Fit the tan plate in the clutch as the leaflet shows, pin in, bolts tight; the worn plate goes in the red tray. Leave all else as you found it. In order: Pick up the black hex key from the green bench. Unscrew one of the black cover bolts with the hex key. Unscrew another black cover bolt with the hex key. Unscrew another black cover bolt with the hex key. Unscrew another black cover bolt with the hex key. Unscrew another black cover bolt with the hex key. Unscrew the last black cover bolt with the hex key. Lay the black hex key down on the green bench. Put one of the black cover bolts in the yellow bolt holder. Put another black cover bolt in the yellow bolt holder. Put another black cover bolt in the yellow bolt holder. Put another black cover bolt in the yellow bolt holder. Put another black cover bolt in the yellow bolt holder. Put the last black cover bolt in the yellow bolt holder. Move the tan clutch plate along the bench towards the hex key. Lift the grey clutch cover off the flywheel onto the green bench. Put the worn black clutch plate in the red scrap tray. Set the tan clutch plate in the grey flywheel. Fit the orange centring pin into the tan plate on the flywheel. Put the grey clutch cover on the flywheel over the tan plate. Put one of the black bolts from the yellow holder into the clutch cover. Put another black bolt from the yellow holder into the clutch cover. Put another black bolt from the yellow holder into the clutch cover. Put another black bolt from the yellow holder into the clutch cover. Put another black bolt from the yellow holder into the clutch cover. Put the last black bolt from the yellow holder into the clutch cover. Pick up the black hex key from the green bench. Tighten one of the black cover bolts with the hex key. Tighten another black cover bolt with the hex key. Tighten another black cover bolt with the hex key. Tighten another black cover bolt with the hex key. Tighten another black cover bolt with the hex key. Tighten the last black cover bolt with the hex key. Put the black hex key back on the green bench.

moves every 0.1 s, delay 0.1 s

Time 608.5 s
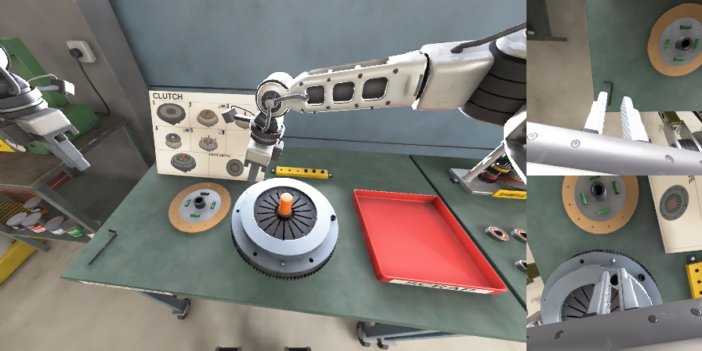C545 R498584335476597506528500596012e574516300 L395568324500600500594500465022e374535258 E500545

R544507551500525500500e514506497
R543513549500525500500
R542522547500524500500
R540530545500522499500
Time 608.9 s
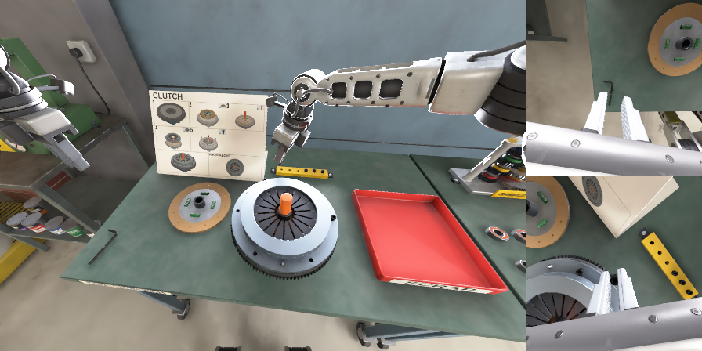C545 R517590356480597514561501579012e579520300 L395568324500600500594500465022e375535258 E500545

R537536543501518499500
R531539536501513500500
R525539529501510500500
R516534520501506500500
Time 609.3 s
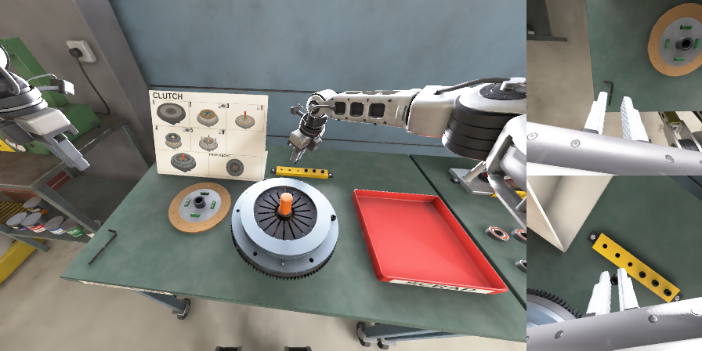C545 R531604371484597518576501565012e576529301 L395568324500600500594500465022e375535258 E500545

R507527509
R500516503
R499506501
R499501500500500500500
